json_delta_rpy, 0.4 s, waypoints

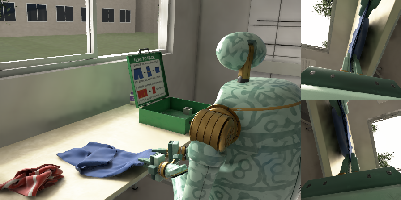R 498 -132 58, 93 36 -8, 9 1 100, 5. L 481 -5 65, 99 -11 -9, -9 -2 -100, 6. Base. Camera -224 959 684, 55 -79 -27, -82 -58 3

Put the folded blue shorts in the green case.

{"right": {"position": {"x": 52.3, "y": 2.4, "z": 140.3}, "rotation": {"roll": -4.9, "pitch": 26.4, "yaw": -9.8}, "grip": 0.00}, "left": {"position": {"x": 69.1, "y": 6.2, "z": 139.1}, "rotation": {"roll": -4.2, "pitch": 25.2, "yaw": -9.6}, "grip": 0.05}, "base": {"forward": 0.0, "left": -0.1, "turn_left": 0.0}}
